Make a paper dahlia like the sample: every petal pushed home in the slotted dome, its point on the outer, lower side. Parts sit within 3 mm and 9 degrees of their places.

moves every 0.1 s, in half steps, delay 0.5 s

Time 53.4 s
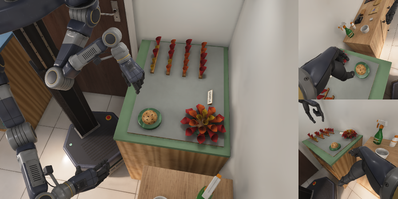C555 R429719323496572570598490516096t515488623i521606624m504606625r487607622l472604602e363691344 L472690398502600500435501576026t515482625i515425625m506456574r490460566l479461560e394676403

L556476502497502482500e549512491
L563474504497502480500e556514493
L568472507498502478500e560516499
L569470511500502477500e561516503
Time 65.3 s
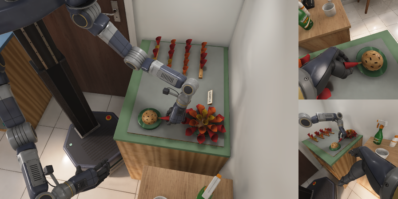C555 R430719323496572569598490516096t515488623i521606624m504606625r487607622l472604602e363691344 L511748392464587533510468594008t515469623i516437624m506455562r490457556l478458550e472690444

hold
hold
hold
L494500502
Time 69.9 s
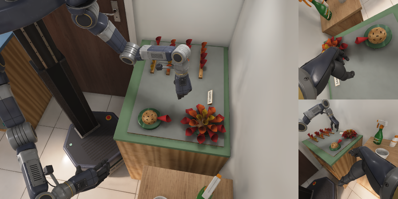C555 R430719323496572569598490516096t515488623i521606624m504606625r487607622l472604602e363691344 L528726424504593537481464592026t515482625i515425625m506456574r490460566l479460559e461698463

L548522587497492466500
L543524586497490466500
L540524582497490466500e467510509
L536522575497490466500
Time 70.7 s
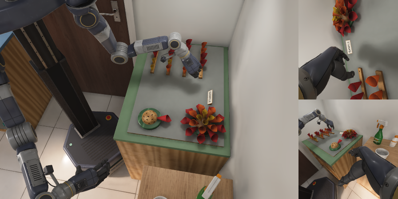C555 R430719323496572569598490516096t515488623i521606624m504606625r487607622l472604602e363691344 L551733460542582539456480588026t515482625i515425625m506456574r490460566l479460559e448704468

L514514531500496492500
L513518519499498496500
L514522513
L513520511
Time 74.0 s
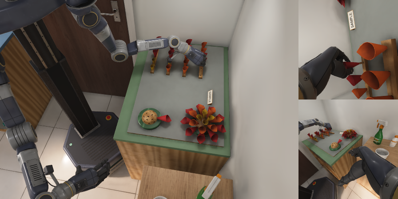C555 R430719323496572569598490516096t515488623i521606624m504606625r487607622l472604602e363691344 L566739483561567542445497583008t515470624i516437625m507456564r490459557l479459552e447704472

L457464406517516526500
L452466405517514525500e530488494
L450470406515514525500
L449472408515514525500
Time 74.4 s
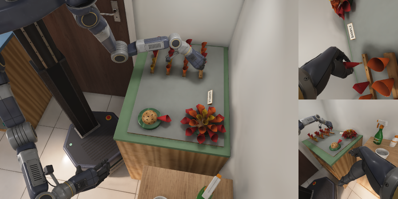C555 R430719323496572569598490516096t515488623i521606624m504606625r487607622l472604602e364691343 L562735471555572543453484587008t515469624i516437625m507455563r490458556l478458551e448704471

L446476407517514525500
L443480408519514524500
L440484406519514526500
L441490408519514526500
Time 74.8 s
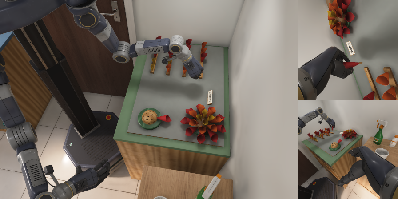C555 R430719323496572569598490516096t515488623i521606624m504606625r487607622l472604602e363691344 L552727450546576547468465588007t516469624i516438625m507455563r490457556l478458551e452702469

L439496409519514526500
L437504409519514526500
L439512411522514527500
L440520414522512527500
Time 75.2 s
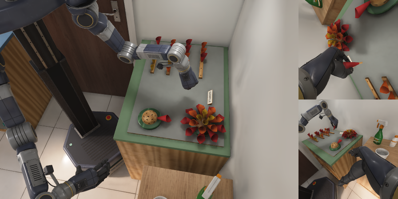C555 R430719323496572569598490516096t515488623i521606624m504606625r487607622l472604602e363691344 L540723429537576553485449585007t516468624i516438625m507455563r490457556l478458551e460699464

L443530418524512527500
L446538421524514527500
L450546426519512524500
L451554432513508519500
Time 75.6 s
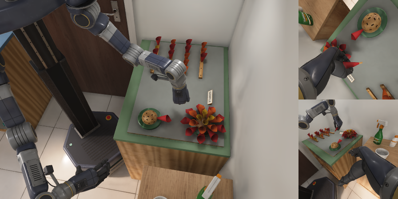C555 R430719323496572569598490516096t515488623i521606624m504606625r487607622l472604602e363691344 L524724406527573563509433574006t516468624i516438625m507455563r490457556l478458551e471691450

L458556443510506514500
L465552455
L475544467
L482536478
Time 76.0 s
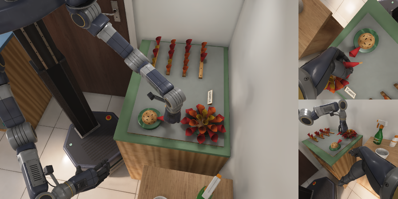C555 R430719323496572569598490516096t515488623i521606624m504606625r487607622l472604602e363691344 L512732389519566573529425560006t516468624i516438625m507455563r490457556l478458551e474683431

L485524490
L488514503
L492506510
L494502510
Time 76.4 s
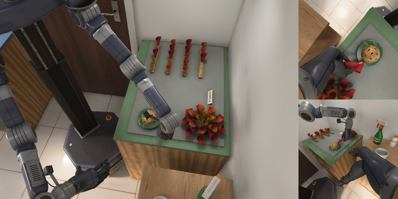C555 R429719323496572569598490516096t515488623i521606624m504606625r487607622l472604602e363691344 L505743377517563576536424555006t516468624i516438625m507455563r490457556l478458551e470677417

L496500507
hold
L497498505
hold
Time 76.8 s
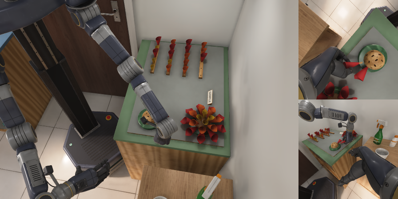C555 R429719323496572569598490516096t515488623i521606624m504606625r487607622l472604602e363691344 L502747376517564575536425555006t516468624i516438625m507455563r490457556l478458551e469678416

hold
hold
hold
Lt502492498
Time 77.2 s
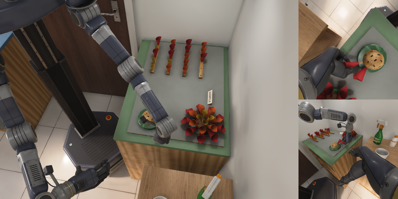C555 R429719323496572569598490516096t515488623i521606624m504606625r487607622l472604602e363691344 L502747377517564575535425556006t516468624i516438625m507455563r490457556l478458551e469678417

L499498504
hold
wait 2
L495500505501496498500
L494502508501494496500
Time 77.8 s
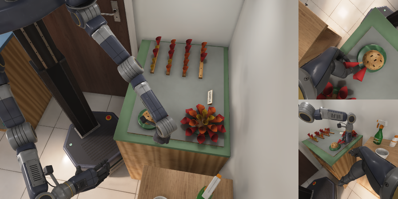C555 R429719323496572569598490516096t515488623i521606624m504606625r487607622l472604602e363691344 L502747377517564575535425556006t516468624i516438625m507455563r490457556l478458551e469679417

L494502510499496496500
L494500508499498498500
L494500508
hold
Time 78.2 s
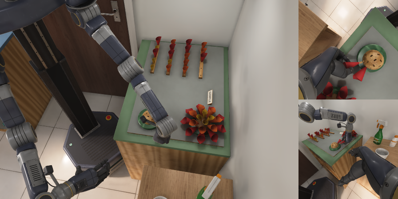C555 R429719323496572569598490516096t515488623i521606624m504606625r487607622l472604602e363691344 L502747377517564575535425556006t516468624i516438625m507455563r490457556l478458551e469679417

L497498503
L497498503
hold
hold
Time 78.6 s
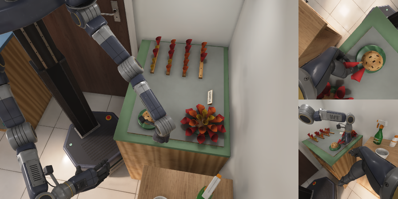C555 R429719323496572569598490516096t515488623i521606624m504606625r487607622l472604602e363691344 L501748378516563576532424556006t517468624i516438625m507455563r490457556l478458551e468681419

hold
hold
L499498502500502500500
L497500505
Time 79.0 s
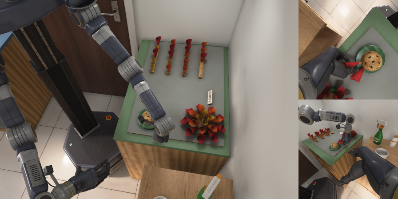C555 R429719323496572569598490516096t515488623i521606624m504606625r487607622l472604602e363691344 L501748379516563576532424556006t516468624i516438625m507455563r490457556l478458551e468682420

L494500508
L492502510501500502500
L492502510501502502500
L492500510
L492500510
hold
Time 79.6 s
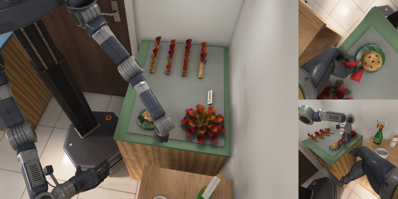C555 R429719323496572569598490516096t515488623i521606624m504606625r487607622l472604602e363691344 L500748379517563576532424556006t516468624i516438625m507455563r490457556l478458551e468682420

L497500505
L497500505
hold
hold
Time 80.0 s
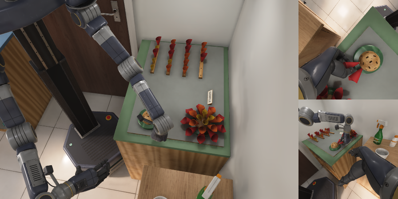C555 R429719323496572569598490516096t515488623i521606624m504606625r487607622l472604602e363691344 L499749381517563576534424556006t517468624i516438625m507455563r490457556l478458551e467684422

Lt500494499i500506499
Lt500498500i500502500
Lt500501500i500499500
Lt501502500i501498500
Lt501503500i501497500
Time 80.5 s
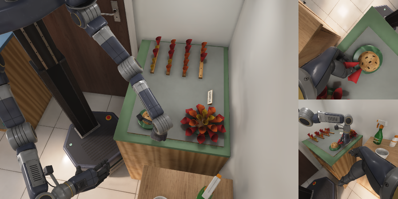C555 R429719323496572569598490516096t515488623i521606624m504606625r487607622l472604602e363691344 L499749381517563576534424556006t516468624i516438625m507455563r490457556l478458551e467685423

Lt500504500i500496500
Lt500510500i500490500m500501505r500502503l500502504
Lt499509500i499491500m500501506r500501503l500501503
Lt499507500m500500506r500502506l501502506
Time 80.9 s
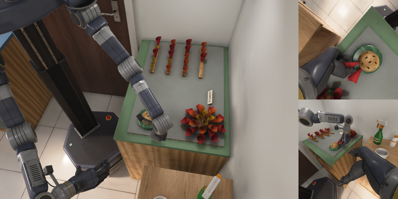C555 R429719323496572569598490516096t515488623i521606624m504606625r487607622l472604602e363691344 L499749382517563576534424555009t515470624i516436625m507455563r490457556l478458551e467685423

Lm499500506r500501503l501501504
Lm499500505l500500503
Lt500501500r500500502l500500502
L498496501m500500502
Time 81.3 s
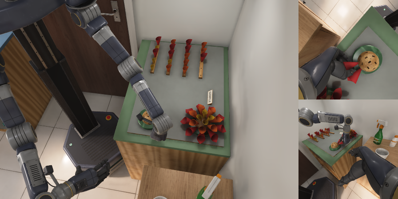C555 R429719323496572569598490516096t515488623i521606624m504606625r487607622l472604602e363691344 L499749382517563576534424555021t516478624i516427625m507456567r490458558l478460553e467685423

L494488493r500500502
L490478484r500500502l501500501
L486470479r500500502
L487468481
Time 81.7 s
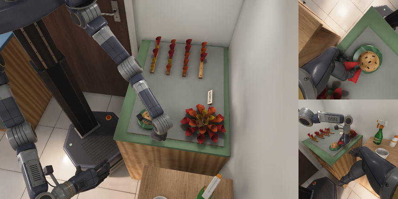C555 R429719323496572569598490516096t515488623i521606624m504606625r487607622l472604602e363691344 L499749382517563576534424555025t515481624i515425625m506456573r490459561l478460557e467685423

L488462495495496495500r500501501l500500501e508504514
L491458513487494491500r500501501
L495456536482492486500
L502456553478490481500
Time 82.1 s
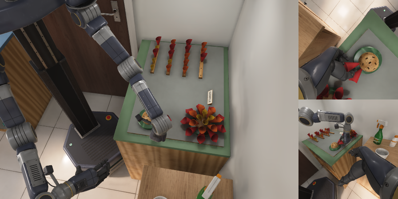C555 R429719323496572569598490516096t515488623i521606624m504606625r487607622l472604602e363691344 L497745378517563576534424556026t515481624i515425625m506456574r490459565l479461559e467683421

L507456573476488479500
L512458586474486478500
L517464597475484477500
L523470604478484479500
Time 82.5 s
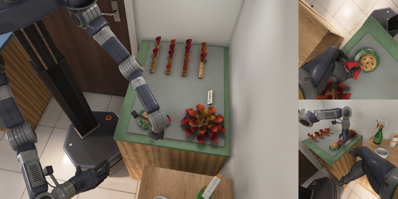C555 R429719323496572570598490516096t515488623i521606624m504606625r487607622l472604602e363691344 L496738379518567572528426561026t515481624i515425625m506456574r490460566l479461560e468686426

L526478607478486481500
L527486609481486482500
L525490609483486482500
L526494607485486481500
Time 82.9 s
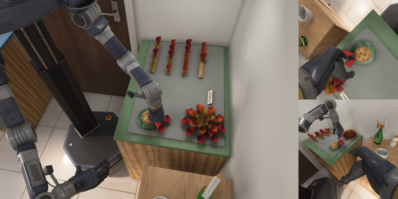C555 R429719323496572570598490516096t515488623i521606624m504606625r487607622l472604602e363691344 L498729394524577560510437577026t515481624i515425625m506456574r490460566l479461560e462698445

L526500607485484483500
L524504607485484483500
L522508608487484483500
L520512606487484483500
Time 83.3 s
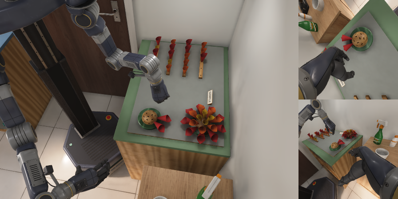C555 R429719323496572569598490516096t515488623i521606624m504606625r487607622l472604602e363691344 L505725421530582548490452587026t515481624i515425625m506456574r490460566l479461560e440707461

L518514607487484483500
L518516607487482481500
L514520608487482481500
L511524607488482478500
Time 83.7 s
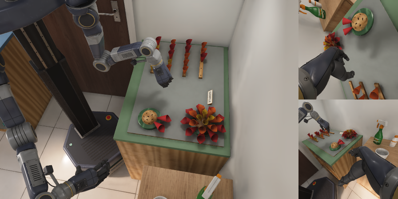C555 R429719323496572569598490516096t515488623i521606624m504606625r487607622l472604602e363691344 L510725441534583543476463590026t515481624i515425625m506456574r490460566l479461560e427709460

L507526606488480478500
L502528603489480480500
L498526596491484482500
L496524586492488486500
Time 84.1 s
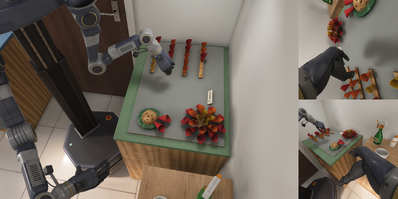C555 R429719323496572569598490516096t515488623i521606624m504606625r487607622l472604602e364691343 L514729465540583539460477589026t515481624i515425625m506456574r490460566l479461560e418708456

L494522570496492493500
L493518553
L495514536499500498500
L501512527
